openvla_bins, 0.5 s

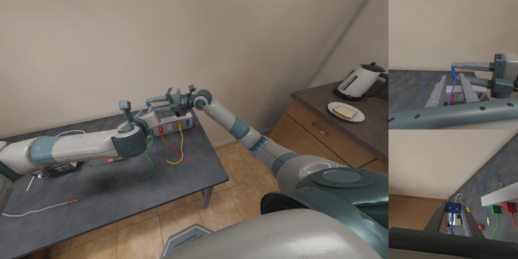R -207 -115 655, -94 3 35, 28 66 70, 44. L -206 -80 591, -15 -44 89, 93 -37 -3, 36. Base. Head -23 48. Camera 679, 0 -67 -74

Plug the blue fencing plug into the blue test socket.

128 128 128 128 128 128 67 128 128 128 128 128 128 71 76 44 117 128 128
